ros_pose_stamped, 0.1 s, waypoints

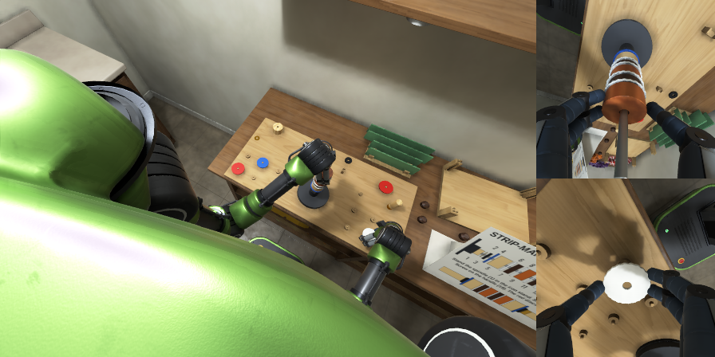R 397 -282 65, 4 7 -100, -87 49 0, 52, tips 0 -34 145, 12 34 147, -12 34 147. L 466 5 247, 12 -31 -94, 94 34 0, 51, tips 0 34 145, 12 -33 147, -12 -34 147. Base. Camera 84 29 911, 35 20 -91, 50 -87 0
right_pose: {position: {x: 0.3968, y: -0.2821, z: 0.0650}, orientation: {x: -0.506, y: 0.861, z: 0.020, w: 0.035}}
right_gripper: {position: 0.0517}
right_thumb: {thumb_x: 0.0000, thumb_y: -0.0345, thumb_z: 0.1451}
right_index: {index_x: 0.0115, index_y: 0.0344, index_z: 0.1467}
right_middle: {middle_x: -0.0115, middle_y: 0.0343, middle_z: 0.1466}
left_pose: {position: {x: 0.4663, y: 0.0048, z: 0.2467}, orientation: {x: 0.566, y: 0.807, z: -0.094, w: 0.137}}
left_gripper: {position: 0.0505}
left_thumb: {thumb_x: 0.0000, thumb_y: 0.0341, thumb_z: 0.1455}
left_index: {index_x: 0.0115, index_y: -0.0334, index_z: 0.1467}
left_middle: {middle_x: -0.0115, middle_y: -0.0336, middle_z: 0.1470}
base: {forward: 0.0000, left: 0.0000, turn_left: 0.000}

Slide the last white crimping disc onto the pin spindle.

right_pose: {position: {x: 0.4058, y: -0.2458, z: 0.1252}, orientation: {x: -0.501, y: 0.865, z: 0.024, w: 0.033}}
right_gripper: {position: 0.0369}
right_thumb: {thumb_x: 0.0000, thumb_y: -0.0266, thumb_z: 0.1434}
right_index: {index_x: 0.0115, index_y: 0.0269, index_z: 0.1457}
right_middle: {middle_x: -0.0115, middle_y: 0.0264, middle_z: 0.1456}
left_pose: {position: {x: 0.4597, y: 0.0225, z: 0.2482}, orientation: {x: 0.566, y: 0.808, z: -0.095, w: 0.133}}
left_gripper: {position: 0.0585}
left_thumb: {thumb_x: 0.0000, thumb_y: 0.0391, thumb_z: 0.1455}
left_index: {index_x: 0.0115, index_y: -0.0380, index_z: 0.1467}
left_middle: {middle_x: -0.0115, middle_y: -0.0381, middle_z: 0.1470}
base: {forward: 0.0001, left: -0.0003, turn_left: 0.000}
